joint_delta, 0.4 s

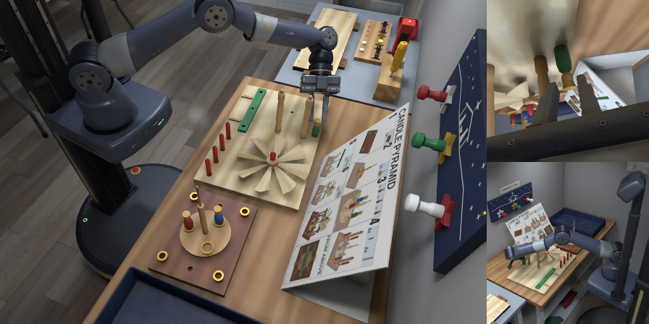R joints -42 73 34 -44 88 113, 618 297 84, 33 -64 -70, 89 45 0, 27. Torso joints 479. Base. Camera 811 -456 774, -33 55 -77, 86 51 0

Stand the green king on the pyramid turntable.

R510504512497482505500 B500500500
